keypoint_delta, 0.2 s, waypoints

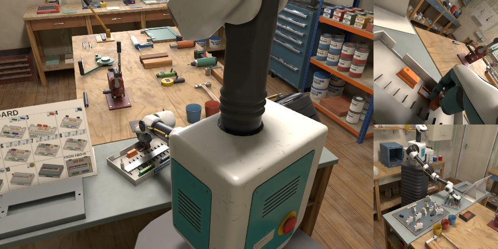R -191 790 1095, -5 98 20, -78 -16 61, 0, tips -6 45 118, 19 40 118, 6 45 62, -10 43 56, -22 42 51. Base. Camera 812, 0 53 85, 100 1 0

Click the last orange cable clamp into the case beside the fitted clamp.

R502516497503501495502501495t523521493i502493496m500500501r500500500l501499501 B500500500
